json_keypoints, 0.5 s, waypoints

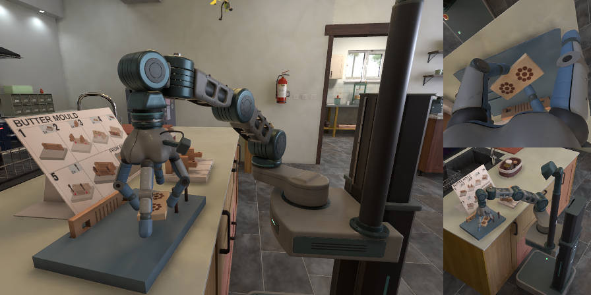R 461 302 98, 0 0 -100, 97 23 0, 47, tips 0 -32 156, 109 0 150, 0 33 157, -109 0 150. Base. Camera 283 723 323, 8 -97 -24, -100 -8 0
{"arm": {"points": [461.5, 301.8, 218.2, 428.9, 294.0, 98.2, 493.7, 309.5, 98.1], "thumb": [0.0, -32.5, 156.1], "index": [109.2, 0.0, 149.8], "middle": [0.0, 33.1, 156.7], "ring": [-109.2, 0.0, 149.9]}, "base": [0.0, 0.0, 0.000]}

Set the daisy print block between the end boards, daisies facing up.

{"arm": {"points": [448.1, 199.9, 275.5, 424.2, 195.0, 155.2, 475.3, 204.2, 155.8], "thumb": [0.0, -13.6, 148.1], "index": [97.5, 0.0, 155.8], "middle": [0.0, 2.1, 141.7], "ring": [-99.4, 0.0, 154.9]}}
